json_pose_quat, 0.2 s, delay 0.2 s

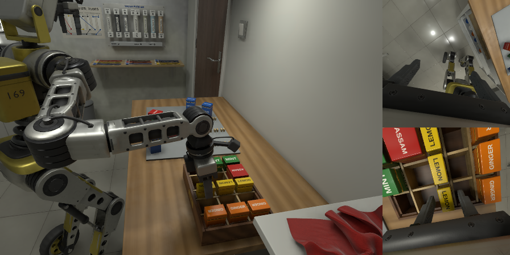R 115 -650 81, 13 -12 -98, -70 -71 0, 50. L 325 240 411, 0 0 -100, 0 -100 0, 110. Base. Camera -294 -850 507, 75 47 -47, 55 -83 4
{"right": {"position": [0.115, -0.650, 0.081], "rotation": [0.034, 0.922, -0.378, 0.082], "gripper": 0.050}, "left": {"position": [0.325, 0.240, 0.411], "rotation": [0.000, -1.000, 0.000, 0.000], "gripper": 0.110}, "base": [0.000, 0.000, 0.000]}

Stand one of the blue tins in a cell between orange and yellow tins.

{"right": {"position": [0.136, -0.638, 0.125], "rotation": [0.034, 0.929, -0.360, 0.085], "gripper": 0.069}}
